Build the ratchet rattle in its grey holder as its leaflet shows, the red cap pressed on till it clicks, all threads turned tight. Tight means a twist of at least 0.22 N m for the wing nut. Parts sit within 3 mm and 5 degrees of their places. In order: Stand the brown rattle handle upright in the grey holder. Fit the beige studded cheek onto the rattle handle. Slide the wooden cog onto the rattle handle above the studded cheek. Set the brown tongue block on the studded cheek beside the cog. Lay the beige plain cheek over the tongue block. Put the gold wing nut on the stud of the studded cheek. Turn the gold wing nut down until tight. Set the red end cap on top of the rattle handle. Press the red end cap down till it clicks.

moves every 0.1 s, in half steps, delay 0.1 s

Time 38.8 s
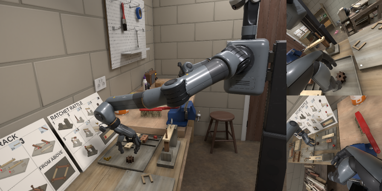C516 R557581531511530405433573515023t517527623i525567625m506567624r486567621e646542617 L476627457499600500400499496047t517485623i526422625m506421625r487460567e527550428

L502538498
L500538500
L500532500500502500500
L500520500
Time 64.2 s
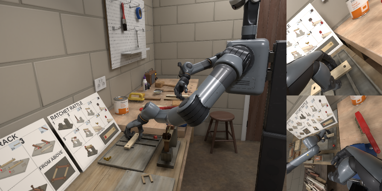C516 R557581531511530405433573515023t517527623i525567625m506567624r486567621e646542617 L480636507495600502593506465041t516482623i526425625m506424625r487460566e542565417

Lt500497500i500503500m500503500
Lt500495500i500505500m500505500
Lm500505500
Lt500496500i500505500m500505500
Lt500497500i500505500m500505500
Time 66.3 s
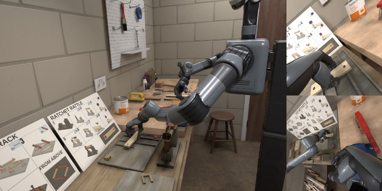C516 R557581531511530405433573515023t517527623i525567625m506567624r486567621e646542617 L481630505495600503589506456026t516475623i525433625m506433625r487458557e541560412

L528438471500556500500
L533442467500566500500
L535448467500570498500
L529458469500562498500
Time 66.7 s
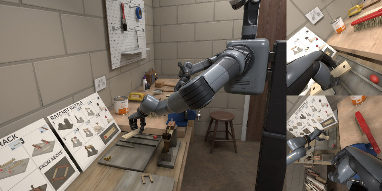C516 R557581531511530405433573515023t517527623i525567625m506567624r486567621e646542617 L488618499496600504560506420026t516475623i525433625m506433625r487458556e540538402

L524466474500552500500e490402495
Re500502500 L522472476500548500500e492412505
L518474474500544500500e497432506
L520476476500542500500e502458502
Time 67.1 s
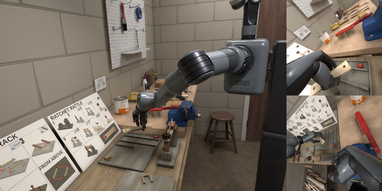C516 R557581531511530405433573515023t517527623i525567625m506567624r486567621e646542617 L493612494497600505528505404026t516475623i525433625m506433625r487458556e539520402

L522478480498542498500e504478500
L526474478498552498500e506494495
L530468473500564498500e506494495
L535466469500572498500e500498500
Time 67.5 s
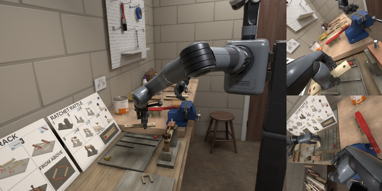C516 R557580531511530405433573515023t517527623i525567625m506567624r486567621e646542617 L499607488499600505490504401026t516475623i525433625m506433625r487458556e541516401

L537466469500574498500e498500502
L537470467500574498500e493502507
L535470467500574498500
L535472469498574498500
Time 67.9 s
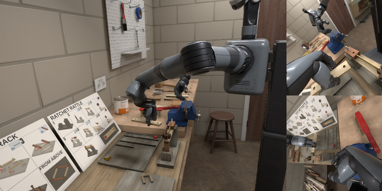C516 R557581531511530405433573515023t517527623i525567625m506567624r486567621e646542617 L507600481502600505440505420026t516475623i525433625m506433625r487458556e540516401

L537474467498574498500
L537476467498574500500
L537478467498574498500
L537482467498574498500
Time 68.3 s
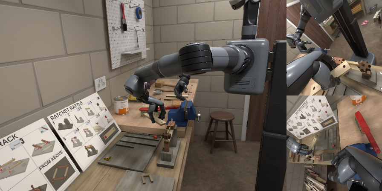C516 R557581531511530405433573515023t517527623i525567625m506567624r486567621e646542617 L515595474503600502407504462026t516475623i525433625m506433625r487458556e539517403

L535486465498574500500
L535492467498572500500
L533500469498566498500e495496507
L528508473498554498500
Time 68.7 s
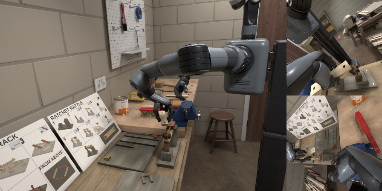C516 R557581531511530405433573515023t517527623i525567625m506567624r486567621e646543617 L522593467504600500401504513026t516475623i525433625m506433625r487458556e538517404

L518512482500540500500
L511512489500524500500
L505508493498512500500
hold
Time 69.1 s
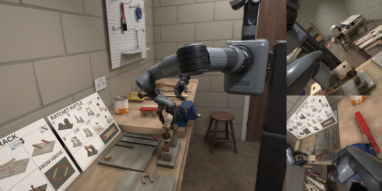C516 R557581531511530405433573515023t517527623i525567625m506567624r486567621e646543617 L525595464504600499406504533026t516475623i525433625m506433625r487458556e537517404

hold
hold
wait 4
L500502500500500498500
L500504500500500496500
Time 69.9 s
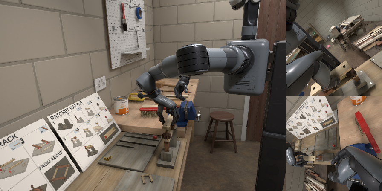C516 R557581531511530405433573515023t517527623i525567625m506567624r486567621e646543617 L525596464504600498406505533026t516475623i525433625m506433625r487458556e537518404

L500506500497500494500
L500508500
L500510500498500498500
L500510500
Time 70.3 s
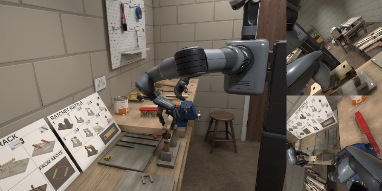C516 R557581531511530405433573515023t517527623i525567625m506567624r486567621e646543617 L525597464507600497406508533026t516475623i525433625m506433625r487458556e536520405

L500508500
L500506500t505468489r500499500
hold
hold
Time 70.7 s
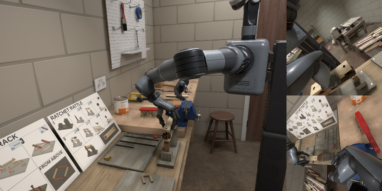C516 R557581531511530405433573515023t517527623i525567625m506567624r486567621e646543617 L525599464507600496406508533026t517475623i525433625m506433625r486457556e536521406

hold
L502504500
L502508500
L500512500
L500516500
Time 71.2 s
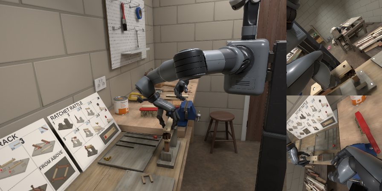C516 R557581531511530405433573515023t517527623i525567625m506567624r486567621e646543617 L525600464507600496406508533026t517475623i525433625m506433625r486457556e535521406

L500516500
L500512500t503476492i499513496m500512495
L500506500t501491498i500504499m500504499
Lt500501500i500499500m500499500
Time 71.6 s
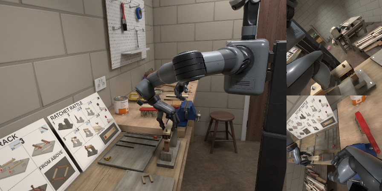C516 R557581531511530405433573515023t517527623i525567625m506567624r486567621e646543617 L525603464507600496406508533026t517475623i525433625m506433625r486457556e535523406

Lt500501500
Lt500501500i500498500m500498500
Lt500502500i500498500m500498500
Lt500505500i501494500m500494500r500501502
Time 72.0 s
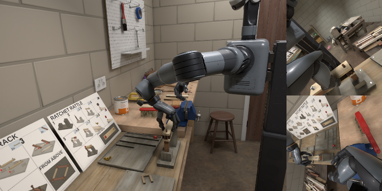C516 R557581531511530405433573515023t517527623i525567625m506567624r486567621e646543617 L525603464507600496406508533031t517478624i526431625m506431625r486457556e535523406

Lt500505500r500501505
Lt500503500r500503506
Lr500502507
Lr500501505
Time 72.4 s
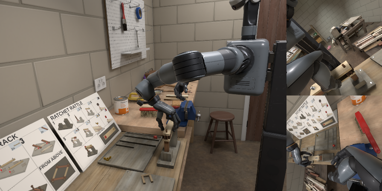C516 R557581531511530405433573515023t517527623i525567625m506567624r486567621e646543617 L525603464507600496406508533041t516482624i526425625m506425625r487459562e535523406

Lt500499500r500500504
hold
L500496500
L498492500500498500500
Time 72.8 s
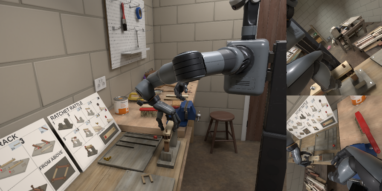C516 R557581531511530405433573515023t517527623i525567625m506567624r486567621e646543617 L525603464507600496406508533040t517482623i526425625m506425625r487460566e535523406

L494482499500494500500
L484474499500486500500
L468470499500470500500
L452472498500454500500t500497500i500503500m500503500
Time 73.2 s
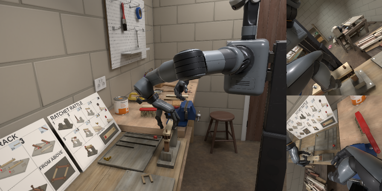C516 R557581531511530405433573515023t517527623i525567625m506567624r486567621e646543617 L522599464507600497404508526040t517481623i526425625m506425625r487460566e536520405

L437484496498440498500t500492500i499509500m500509500
L429494494498430498500t500488500i499512500m500512500
L425504493500428500500t501493499i500504499m500504499
L423510493500426500500t501500500i500502500m500502500
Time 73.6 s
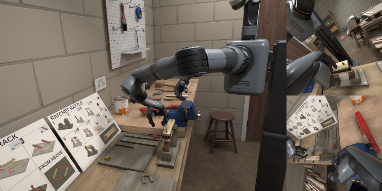C516 R557581531511530405433573515023t517527623i525567625m506567624r486567621e646543617 L509596463509600500402509480022t517473624i525434625m506434625r487460566e537519404

L425514493498426500500t500498500i500502500m500503500
L427516494498428500500m500504500e500502500
L427520494500428500500i500503500
L425522495500426500500t500493499i500505499m500504499
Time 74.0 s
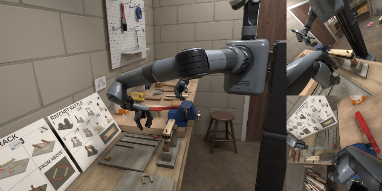C516 R557581531511530405433573515023t517527623i525567625m506567624r486567621e646543617 L492599462509600504427509432018t517471623i525436625m506437625r487460566e537521404

L425524495500426500500t502484495i499509497m500508497r500500497
L427526492500428500500t500498500i500501500m500501500r500500501
L427528492500426500500t500504501i500497501m500497501r500500501
L425530495500426500500e498504502
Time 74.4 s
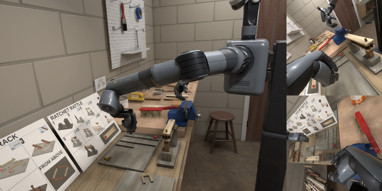C516 R557581531511530405433573515023t517527623i525567625m506567624r486567621e646543617 L476604461507599508474510404004t518462622i525441624m506442623r487460566e537523404

L425534497502426502500
L427538496502426502500
L429546494500426500500
L431548494500430500500
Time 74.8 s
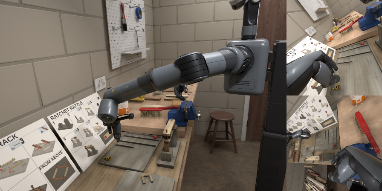C516 R557581531511530405433573515023t517527623i525567625m506567624r486567621e646543617 L460612460503599512529510405015t517469623i525438625m506438625r487460567e536526405

L440552497500438502500
L450552498500448502500
L466540501500466502500
L482526502500480502500e489504515
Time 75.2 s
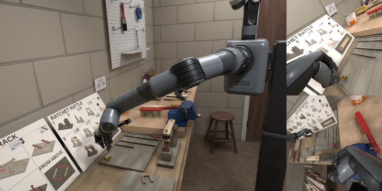C516 R557581531511530405433573515023t517527623i525567625m506567624r486567621e646542617 L447622459498599512566510425015t517469623i525438625m506438625r487460567e533530409

L494514503e493496511
L500504502500498502500e496498504
hold
hold
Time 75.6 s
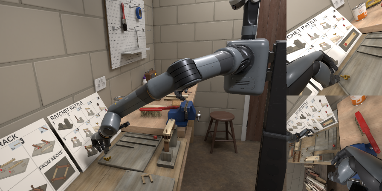C516 R557581531511530405433573515023t517527623i525567625m506567624r486567621e646542617 L446625459497599513570511429015t517469623i525438625m506438625r487460567e532530411

hold
hold
hold
L501508508504500504500
L501518516509500509500
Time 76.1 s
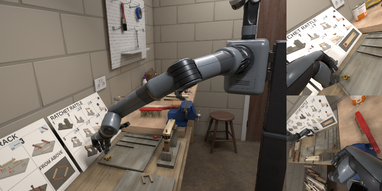C516 R557581531511530405433573515023t517527623i525567625m506567624r486567621e646542617 L446625460496599514570513429015t517469623i525438625m506438625r487460567e532530410

L504530522513502513500
L504534526516502517500
L506534518511500513500
L503528508
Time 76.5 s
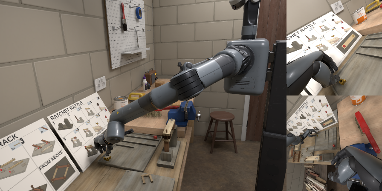C516 R557581531511530405433573515023t517527623i525567625m506567624r486567621e646542617 L446632464486596523567526431015t517469623i525438625m506438625r487460567e535540409

L500520504502500502500
L502514500
L510508495
L514504495
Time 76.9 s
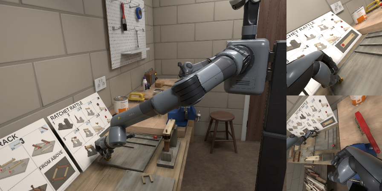C516 R557581531511530405433573515023t517527623i525567625m506567624r486567621e646542617 L447634465485596524567528431012t517466623i525438625m506438625r487460567e535544409

L512492495t499503501
L506482495498500498500t499504502
L497472490491502491500t499503501
L490468483482502483500t500501500
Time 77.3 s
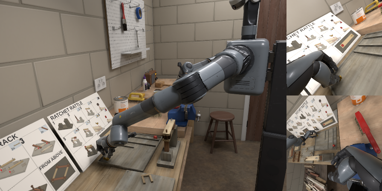C516 R557581531511530405433573515023t517527623i525567625m506567624r486567621e646542617 L448631463488597521567524430016t516470624i525438625m506438625r487460567e535538408

L488474481482500483500t500499499
L493486487487500487500
L497494490
hold
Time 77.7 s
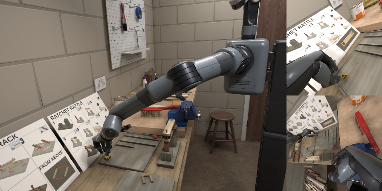C516 R557581531511530405433573515023t517527623i525567625m506567624r486567621e646542617 L447628460497599512569510428015t517469623i525438625m506438625r487460567e532532411

hold
L500500502
hold
hold
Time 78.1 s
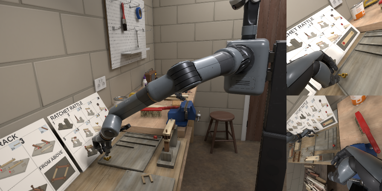C516 R557581531511530405433573515023t517527623i525567625m506567624r486567621e646542617 L447628460497599512569510428015t517469623i525438625m506438625r487460567e532532411

L496504502498498502500t500498500i500503500m500503500
L492510505498494504500i500502500m500501500
L493516507499492506500t501494499i500504499m500503499r500500498
L491520509499492508500t500501500i500501500m500501500r500499500
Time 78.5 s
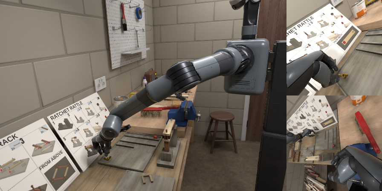C516 R557581531511530405433573515023t517527623i525567625m506567624r486567621e646542617 L445630461494599511571512430011t517467623i525440625m506439624r487460567e531532412

L494522505t500497499i500503499m500502499r500500499
L498520502500498502500t500501501i500499501m500500501r500500501
L500518500t500499500i500501500m500501500
L500516498t501495499i500502499m500502499r500500498
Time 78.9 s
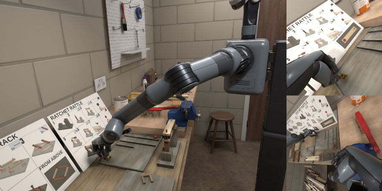C516 R557581531511530405433573515023t517527623i525567625m506567624r486567621e646542617 L444634461491599510572513432009t517466623i525441625m506440625r487460567e530535414

L500512500t500501500i500499500m500500499r500500501
L500508500i500499500m500499500
L500504500t499503501r500500501
hold
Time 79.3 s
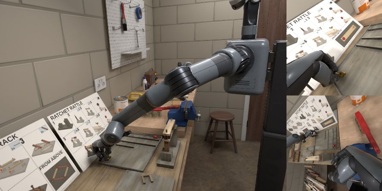C516 R557581531511530405433573515023t517527623i525567625m506567624r486567621e646542617 L444636461492599510572513432009t517466623i525441624m506441624r487460567e530537415

Lt500499500i500502500m500501500
Lt500495500i500504500m500504500
Li500504500
Lt500496500i500505500m500504500
Lt500496500i500505500m500504500
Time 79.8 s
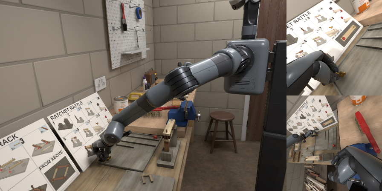C516 R557581531511530405433573515023t517527623i525567625m506567624r486567621e646542617 L444636461491599510572513432001t517462623i524445625m506444624r487460567e530537415

Lt500496500m500504500
Lt500499499i500501499m500499500
Lt501496498i500503498m500500499r500500499
Lt502492497i500505498m500501499r500500497
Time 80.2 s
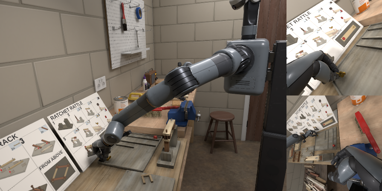C516 R557581531511530405433573515023t517527623i525567625m506567624r486567621e646542617 L444636461491599510572513432000t516461623i524446625m506446624r487460566e530537415

Lt502490497m500503498
Lt501491497r500500497
Li499507497m500502499r500500497
Lt501493498r500500497
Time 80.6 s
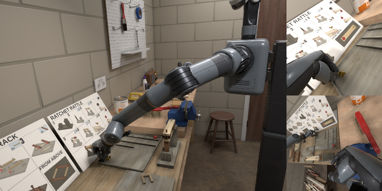C516 R557581531511530405433573515023t517527623i525567625m506567624r486567621e646542617 L444636461491599510572513432000t516459623i524446625m506448622r487460563e530537415

Lr500500497
Lt502493498r500500497
hold
L502496500r500499497
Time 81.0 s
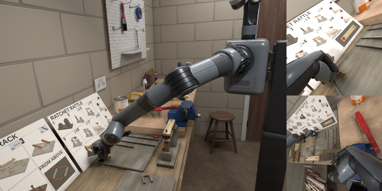C516 R557581531511530405433573515023t517527623i525567625m506567624r486567621e646542617 L444636461491599510572513432000t516459623i524446624m506449623r487460559e530537415

Re500492500 L502492500e502492498
L500486500
R500502500e500488498 L500482500e500482500
Re500488496 L500476500r500498499e500476502
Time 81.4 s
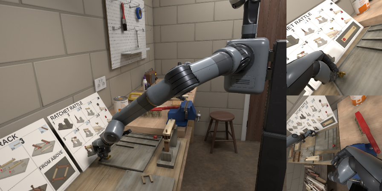C516 R557581531511530405433573515023t517527623i525567625m506567624r486567621e645541617 L445633461491599510572513432000t516459623i524446624m506449623r487459557e530534414

Re502484496 L500470500e500470500
R502502500e502484496 L502470500e500468500
Re501482494 L500464500e500464500
Re499480494 L500460500e500460500
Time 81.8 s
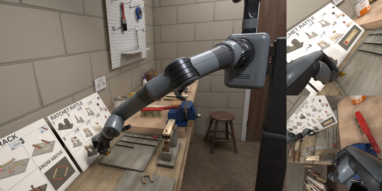C516 R557581531511530405433573515023t517527623i525567625m506567624r486567621e646537616 L444626461491599510572513432000t516459623i524446624m506449623r486457556e530527414

R500502500e499480494 L500460500e500460500
Re499480494 L500458500e500458498
Re499480492 L500454500e500456498
Re499480492 L502456500e500456498
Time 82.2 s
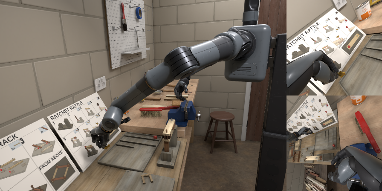C516 R557581531511530405433573515023t517527623i525567625m506567624r486567621e645533614 L444617461491599510572513432000t516459623i524446624m506449623r486457556e530518414

Re499480492 L502456500e500458498
R502500500e501480492 L500458500e500458500
Re499480490 L500460500e500460500
Re499480490 L500462502e500462500
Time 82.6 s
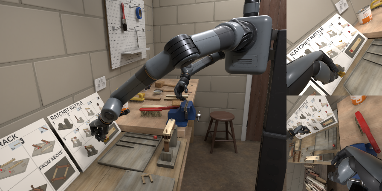C516 R557581531511529405433573515023t517527623i525567625m506567624r486567621e645529612 L444608461491599510572513432000t516459623i524446624m506449623r486457556e530509414

Re499480490 L500466502e500464502
Re499480490 L500470500e500468502
R502500500e499482490 L502472500e500472502
Re499488492 L502478500e500478500
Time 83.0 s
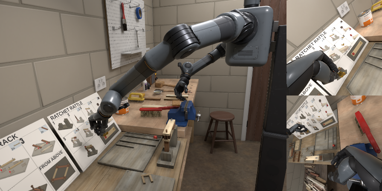C516 R557581531511530405433573515023t517527623i525567625m506567624r486567621e645525610 L445601461492599510572513432000t516459623i524446624m506449623r486457556e530502414

L500482500
Re500494498 L500488500e500488500
Le500494500
hold
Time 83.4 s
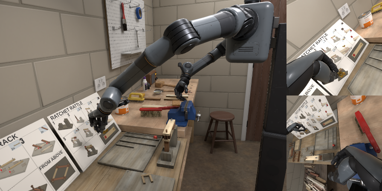C516 R557581531511530405433573515023t517527623i525567625m506567624r486567621e645523609 L444599461491599510572513432000t516459623i524446624m506449623r486457556e530499414

hold
hold
hold
R500498500 L500496500
L502494500
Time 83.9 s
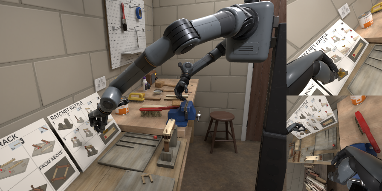C516 R557581531511530405433573515023t517527623i525567625m506567624r486567621e645523609 L445599461491599510572513432000t516459623i524446624m506449623r486457556e530499414

L506492501500504500500
L519488506500518500500
L535484511500532500500
L554484515500548500500
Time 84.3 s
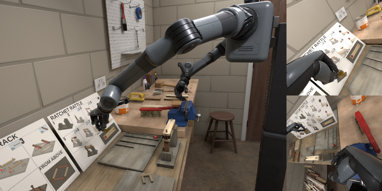C516 R557581531511530405433573515023t517527623i525567625m506567624r486567621e645523609 L448596463493599511563513424000t516459623i524446624m506449623r486457556e533500411

L570484522500564500500
L578486523500572498500e507512491
L581490527500576498500e500506502
L581492529500578498500e495508509
